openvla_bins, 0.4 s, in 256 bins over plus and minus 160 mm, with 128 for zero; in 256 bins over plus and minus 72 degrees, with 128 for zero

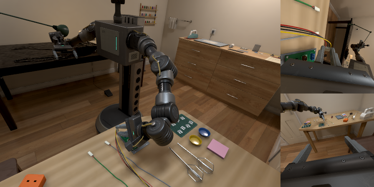R -494 -247 946, 55 67 -49, -78 20 -59, 110. L -90 159 611, -75 14 64, -22 -97 -5, 20. Camera 545, 9 -84 -53

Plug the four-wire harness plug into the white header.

128 128 128 128 128 128 255 150 121 140 84 143 175 1
